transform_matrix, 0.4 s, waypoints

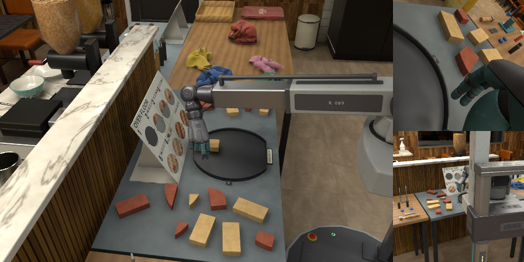R 683 85 874, 0 0 -100, -57 82 0, 43, tips 15 18 122, 24 76 123, 6 76 123, -9 32 78, -18 32 70. Base. Camera 311 1068 1745, 30 -75 -59, -93 -36 -2
matrix: -0.821 -0.572 0.003 0.683 -0.572 0.821 -0.001 0.085 -0.002 -0.003 -1.000 0.874; gripper: 0.043; thumb: 0.015 0.018 0.122; index: 0.024 0.076 0.123; middle: 0.006 0.076 0.123; ring: -0.009 0.032 0.078; little: -0.018 0.032 0.070
base: 0.000 0.000 0.000

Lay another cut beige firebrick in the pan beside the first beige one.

matrix: -0.566 -0.824 0.003 0.666 -0.824 0.566 0.002 0.190 -0.003 -0.001 -1.000 0.875; gripper: 0.032; thumb: 0.015 0.025 0.120; index: 0.023 0.066 0.122; middle: 0.006 0.068 0.122; ring: -0.009 0.031 0.075; little: -0.017 0.031 0.068
